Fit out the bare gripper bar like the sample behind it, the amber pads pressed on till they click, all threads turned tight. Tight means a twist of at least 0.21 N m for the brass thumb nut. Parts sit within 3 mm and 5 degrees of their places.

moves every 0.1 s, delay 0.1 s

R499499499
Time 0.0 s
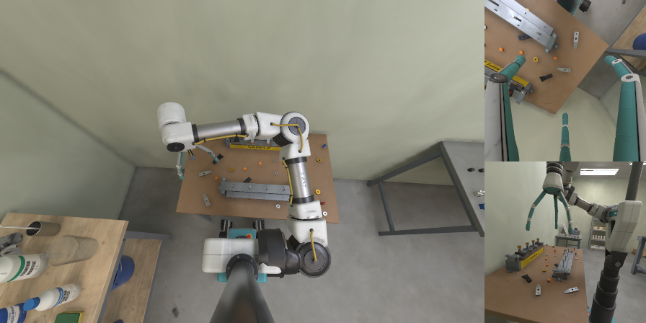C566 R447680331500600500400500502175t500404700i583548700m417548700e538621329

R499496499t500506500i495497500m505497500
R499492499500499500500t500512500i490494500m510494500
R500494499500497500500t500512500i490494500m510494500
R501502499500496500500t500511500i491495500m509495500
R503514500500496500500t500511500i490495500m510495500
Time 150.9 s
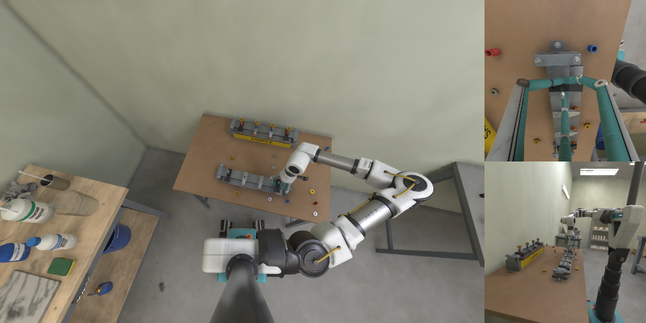C566 R551742320493600497430493429013t500492697i505499697m477512699e632641285

Re504508495
hold
hold
hold
Rt500508497i487497495m516489495
R499498499t500503499i496499498m506496498
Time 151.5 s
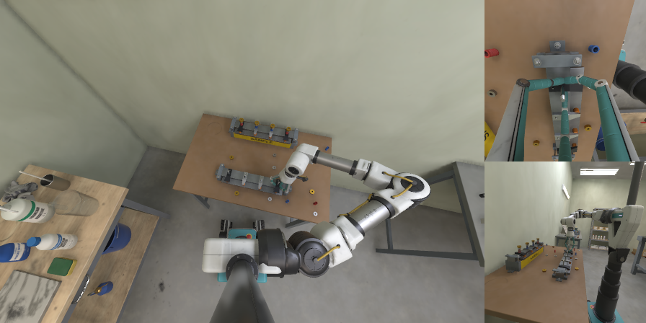C566 R552743320493600498430493429013t500492697i505499697m477512699e632644285

R499497499t500499500i501500500m499500500
R499495499500500499500t500499500i501501500m499501500
R499489499502495496500t500498500i501501500m499501500
R500482497503489493500t500498500i502501500m499501500
R509476493503481494500t500492501i507504501m496502500
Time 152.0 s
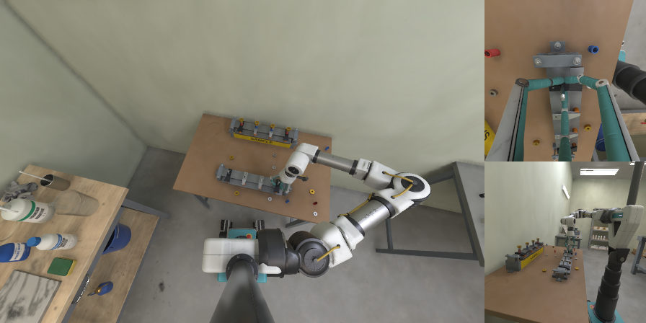C566 R552742320494600498431495428017t500490697i506501697m475513700e632643285

R523474488502475496500t500485502i516511502m492505500
R540480480501472499500t500486502i515511502m495504500
R552490475500470500500t500491501i510508501m498502500
R559500472500469500500i504504500m502500499
R560508471500468499500i502502500m503499500
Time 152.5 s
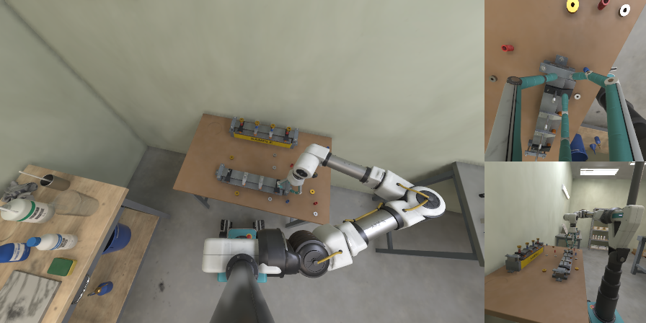C566 R564734315499600501459500409046t500473699i523512699m469517700e639645270

R559512471500468499500t500499500m504498500
R558516471500469499500m504498500e503540411
R555518473500471499500m504498500e496538418
R550520475500473499500e491533428
R541520479499478499500e490525445
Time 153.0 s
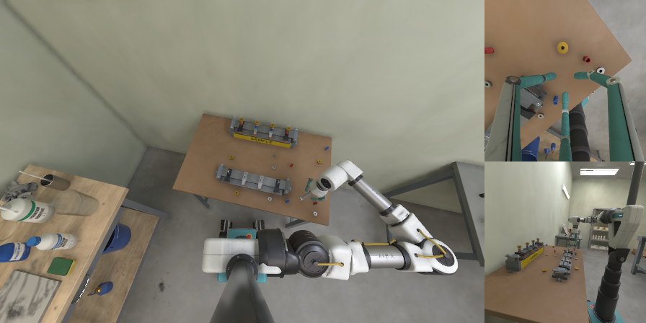C566 R589739304499600501503501400045t500472699i524514699m474515699e643660233

R532518484500483499500
R519512490500490499500
R509506495500495499500
hold
hold
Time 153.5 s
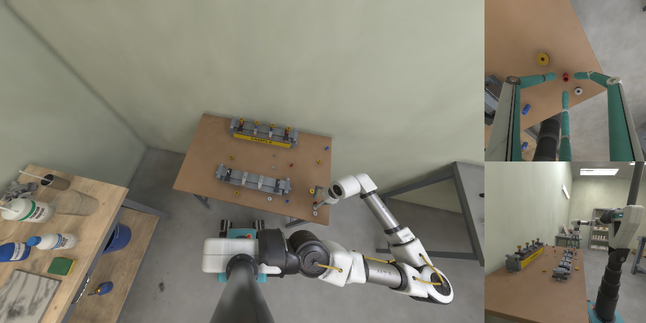C566 R602746298499600500526500403044t500472699i524514699m475514700e640667218

hold
R498508500t500502500i498499500m502498500
R498516500t500504500i496498500m504497500
R499516500t500504500i496498500m504497500
R499510499t500504500i496498500m504498500
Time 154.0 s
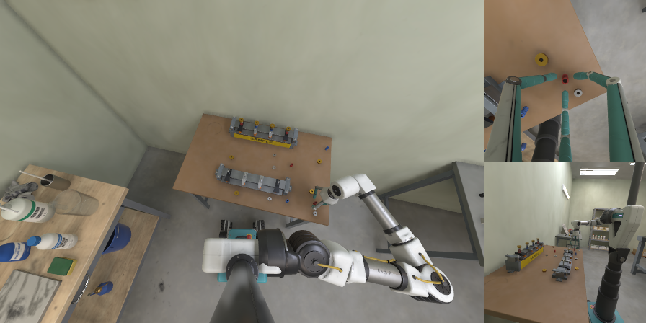C566 R602749298500600500526500403040t500474699i523513699m477513699e640667218

R499504499t500504500i496498500m504498500
Rt500504500i496498500m504498500
Rt500504500i496498500m504498500
Rt500504500i496498500m504498500
Rt500504500i496498500m504498500
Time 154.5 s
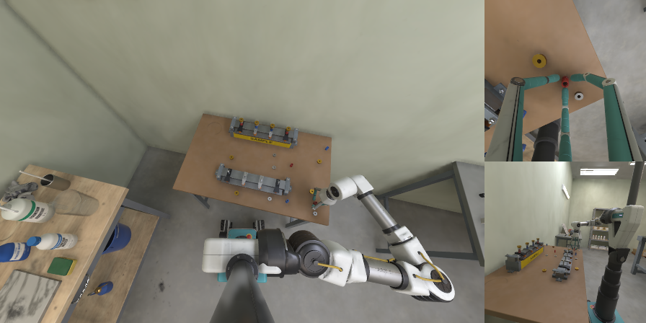C566 R602752298500600500526500403026t500480699i516510699m484509699e640666219

Rt500504500i496498500m504498500
Rt500504500i496497500m504498500
Rt500504500i496497500m504498500
Rt500504500i496497500m504497500
R499497500t500502500i497498499m503498499
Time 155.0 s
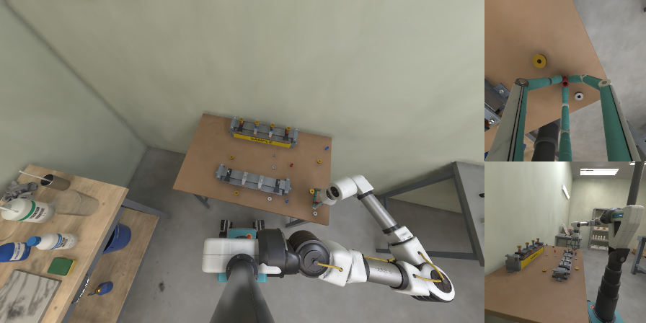C566 R602752298500600500526500403014t500486699i511506700m489507700e640666219

R498491500t500505497i492495496m508495496
R495483501t500510496i487492494m513493494
R485477506i486492494m514493494
R473474511m513494495e506492525
R462472517e508487541
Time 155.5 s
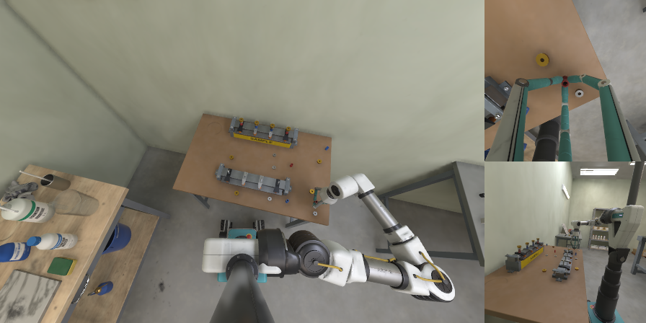C566 R600748298500600500526500403010t500488699i510506699m490505699e641666220

R455470520
R451469522
R449469523
R448470523
R447471523e491465566
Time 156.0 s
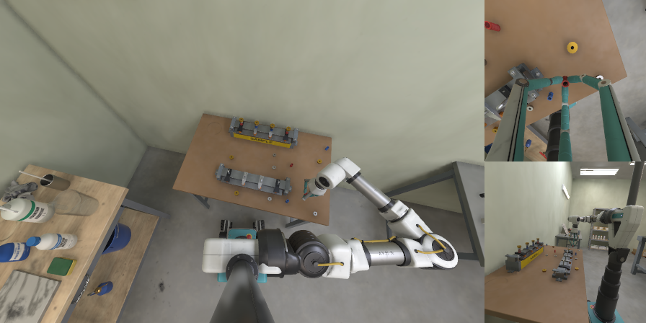C566 R583735307500600500526500403010t500488699i510506699m490505699e644656244

R447471522e485464565
R448472522e480464562
R450474521e476467557
R453477521
R459483518m513495495
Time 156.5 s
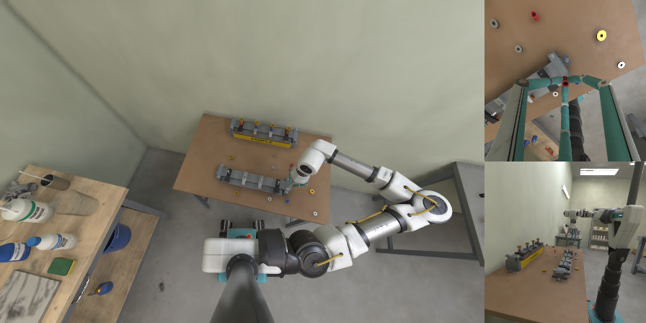C566 R561724317501600500526500403010t500488699i510506699m490505699e637640273

R467488513
R479494507
R489497503
hold
hold
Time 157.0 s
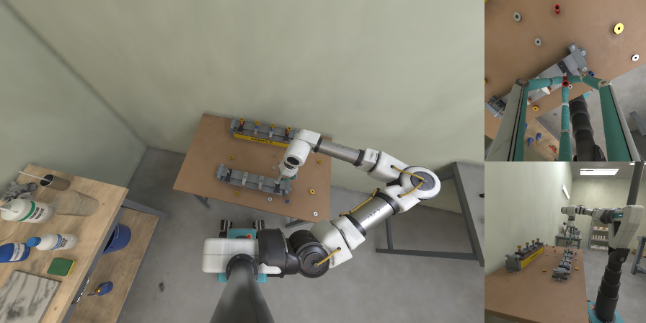C566 R549719322500600500526500403010t500488698i510506699m491505699e629633287

hold
R499505498
R499510497
R499515497
R499516499
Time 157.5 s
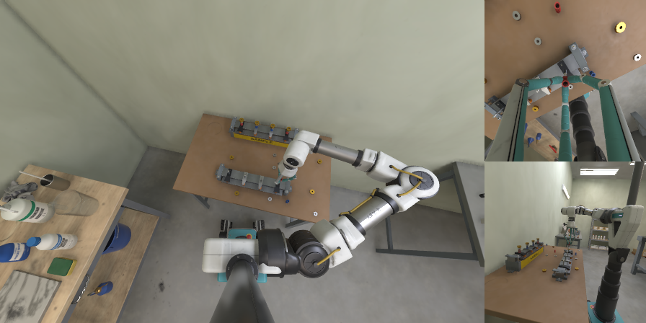C566 R549722322500600500526500403010t500488698i510506699m491505699e629634287

R498514499
R499510499
R499509499
R499510499
R499511499
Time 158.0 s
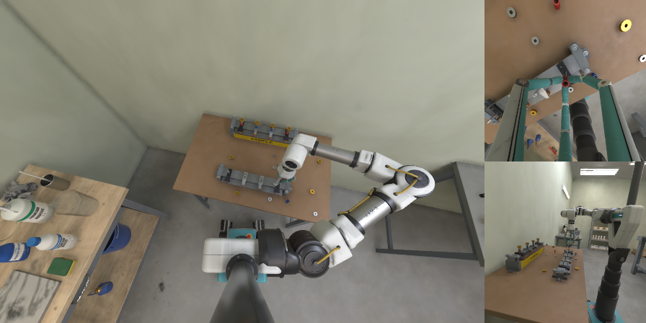C566 R549727322500600500526500403010t500488698i510506699m491505699e629636289

R499511499e501503499
Ri485492493m513496495
hold
R498500499
hold
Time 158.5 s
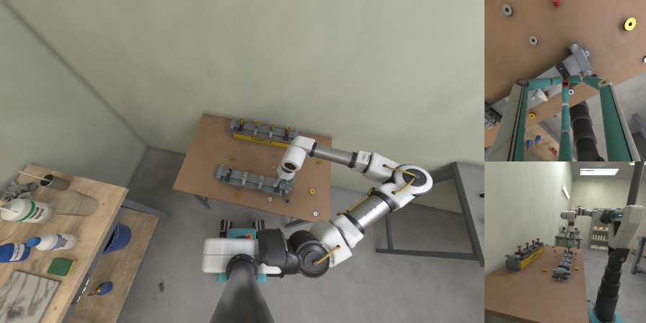C566 R549731322500600500526500403010t500488698i510506699m491506699e629636289

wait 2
R499505499
R499511499
R499516499
R499517499
R499513499
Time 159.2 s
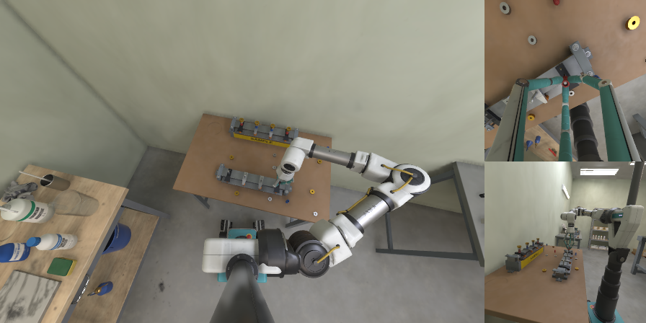C566 R549734322500600500526500403010t500488698i510506699m491506699e628638290

R499508499
hold
R498501499
hold
hold
